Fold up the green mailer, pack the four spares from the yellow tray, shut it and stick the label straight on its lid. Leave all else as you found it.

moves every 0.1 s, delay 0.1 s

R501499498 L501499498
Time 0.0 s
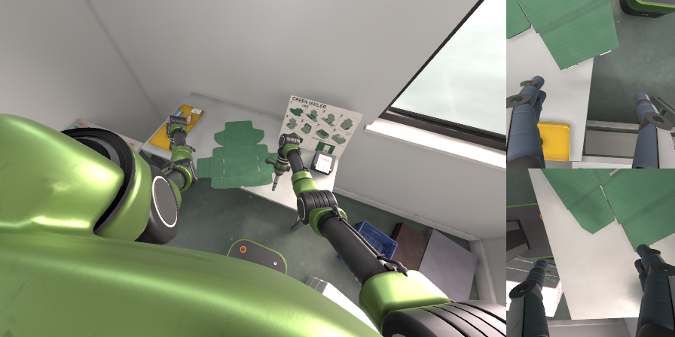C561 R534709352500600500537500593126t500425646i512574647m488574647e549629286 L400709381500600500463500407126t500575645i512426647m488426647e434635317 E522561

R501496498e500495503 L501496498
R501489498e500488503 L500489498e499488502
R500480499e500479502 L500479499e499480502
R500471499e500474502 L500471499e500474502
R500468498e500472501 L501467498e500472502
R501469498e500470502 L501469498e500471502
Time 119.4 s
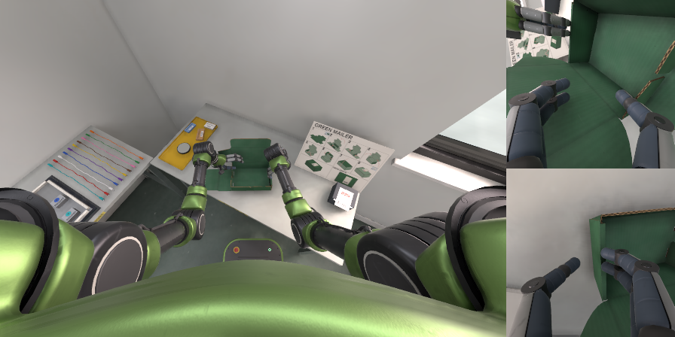C562 R531716353483599500401483498030t500476645i512523647m488523647e548651271 L476706367579558518443581488068t500547646i512462647m488462647e444650274 E500562

R502487500 L434504488498508508500t500492500
R501485500500501497500 L434505488498508509500
Ri500499500m500501500 L435505487499508509500
Ri500499498m500498498 L438504485499508509500
Rm500497498 L441504484499508508500
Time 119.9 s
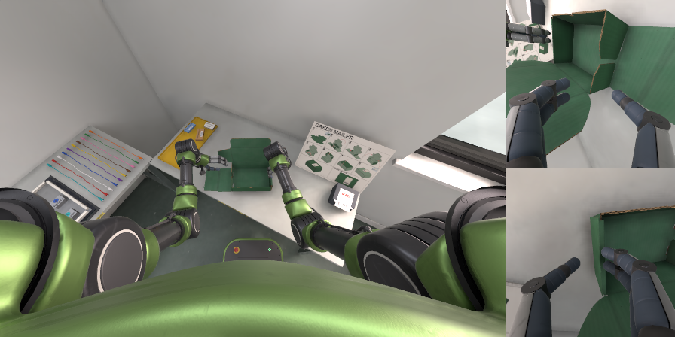C562 R531713351485599500401485499032t500476645i512524649m488526649e548651268 L452707361574566509434575492061t500540646i512462647m488462647e439650271 E500562

L444504485499508508500
Ri500500499 L448505487499507508500
R501500500 L463504491
L479503495
hold
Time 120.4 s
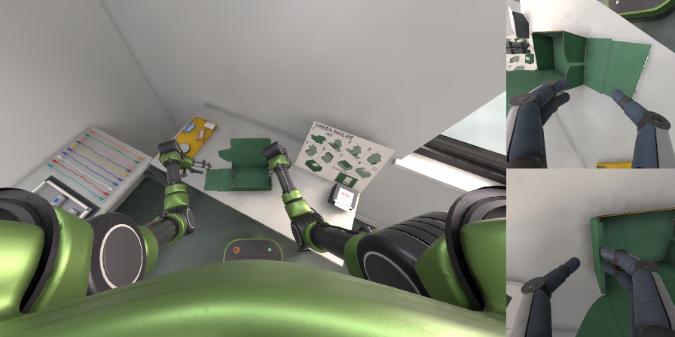C562 R531712351486599500401486499030t500476645i512523647m488524647e548651268 L430709356568573502427568499061t500540646i512462647m488462647e434649274 E500562

hold
hold
hold
hold
hold
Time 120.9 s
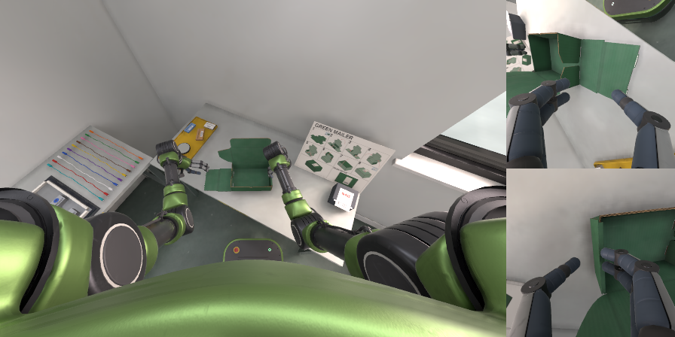C562 R531712351486599500401486499030t500476645i512523647m488524647e548651268 L428709355567574501426567499061t500540646i512462647m488462647e434649274 E500562

R500500499 L500499498
R500499498 L500498497
hold
R501499497
R501499498
hold
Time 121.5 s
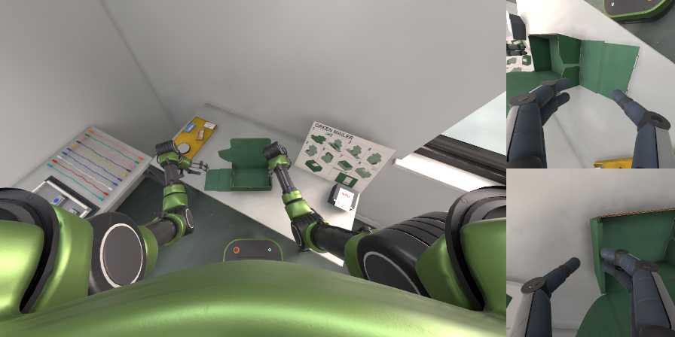C562 R531712351486599500401486499030t500476645i512523647m488524647e548651268 L428709355567574501426567499061t500540646i512462647m488462647e434649273 E500562

hold
R491515502500500497500t500498500i500502500m500501499
R482531505500500494500t500489500i500511500m500510499
R480548507500499492500t500485501i500515500m500514500
R483555508500499492500 L500503499
R489551507500500493500t500493500 L500520499
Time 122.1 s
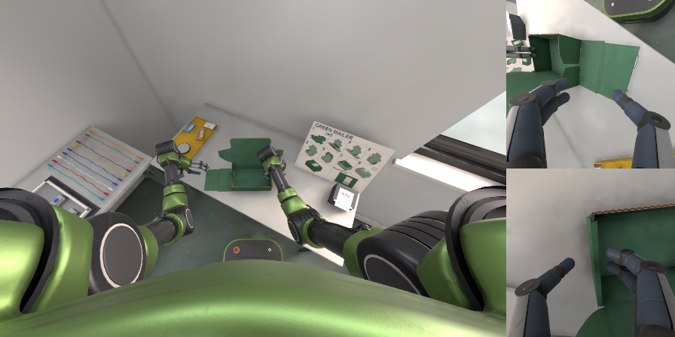C562 R527721352492600500400492499050t500465646i512533647m488533647e545650272 L428709355567574501426567499061t500540646i512462647m488462647e434649273 E500562

R493541507501500494500 L500538498
R495532507501500496500 L501552497
R497525507501500497500 L501555497
R498516505 L501546498
R499509502m500501500 L501534499
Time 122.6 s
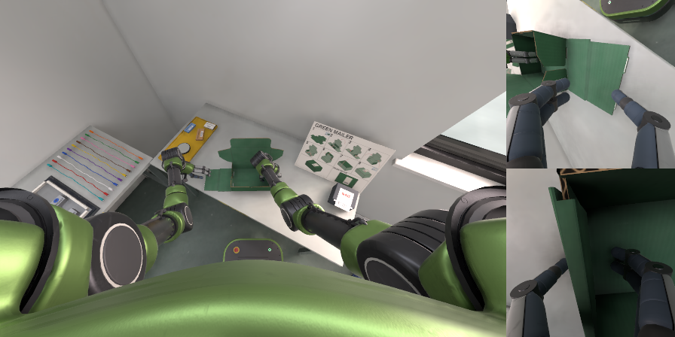C562 R524735356499600500400499498059t500461645i512537646m488536646e539645282 L428725354567574501426567499061t500540646i512462647m488462647e433648275 E500562

L502520499
Rm500503501
Ri500503502m500504502 L502505500t500502500
Rm500505502
Lt500505500
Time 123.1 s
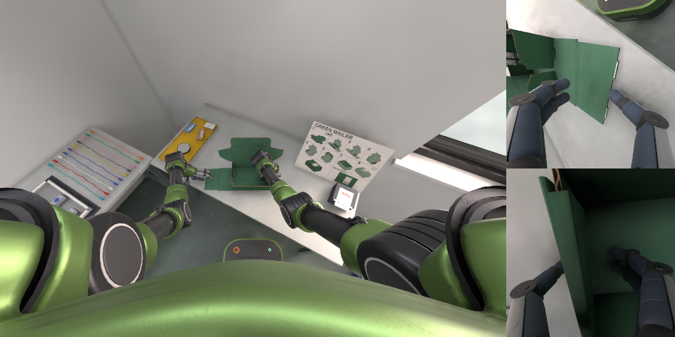C562 R524736358497600500400497498058t500461645i512536645m488535645e538644285 L428731356567574501426567499056t500535645i512462647m488462647e432647280 E500562

Ri500504502m500506502 Lt500506501
L503502500t500508501
Rm500507502 L507501501
Ri500504502 L511501502t500509501
Rm500507502 L514501503t500510501
Ri500505502m500508502 L514500504
Ri500505502 L511493503500501498500t500510501
